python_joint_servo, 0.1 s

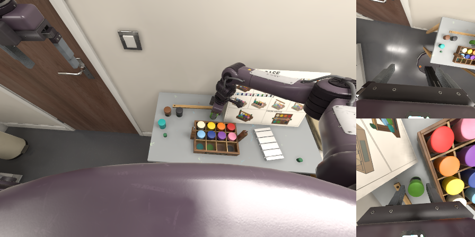R joints 71 34 -99 73 -66 -10 61, 516 -205 49, 0 0 -100, -92 39 0, 56. L joints -9 139 22 109 -77 47 129, 421 333 472, 0 0 -100, 0 -100 0, 110. Torso joints 887. Base. Head 0 62. Camera 121 1 728, 47 0 -88, 0 -100 0
right.servo_j([1.233, 0.599, -1.724, 1.281, -1.155, -0.171, 1.064])
right.gripper.move(0.056)
left.servo_j([-0.166, 2.423, 0.389, 1.898, -1.346, 0.822, 2.246])
left.gripper.move(0.110)
torso.move(0.887)
base.move(0.000, 0.000, 0.000)
head.move(0.000, 1.083)

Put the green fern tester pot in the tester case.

right.servo_j([1.233, 0.598, -1.724, 1.280, -1.156, -0.170, 1.065])
right.gripper.move(0.016)
head.move(0.002, 1.081)
